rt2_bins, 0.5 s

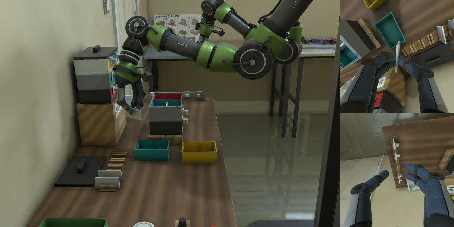R 410 -426 216, 25 0 -97, 2 100 1, 36, tips 0 -27 146, 12 26 146, -12 26 146. L 627 133 164, -5 -7 -100, 58 81 -8, 0, tips 0 7 144, 12 -8 146, -12 -7 146. Base. Camera 440 1188 542, 6 -94 -35, -100 -6 -3

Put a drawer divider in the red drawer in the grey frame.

0 128 128 128 128 128 128 183 128 128 128 128 128 128 128 128 128 98 57 153 127 128 55 255 128 128 128 128 128 128 128 128 128 128 128 128
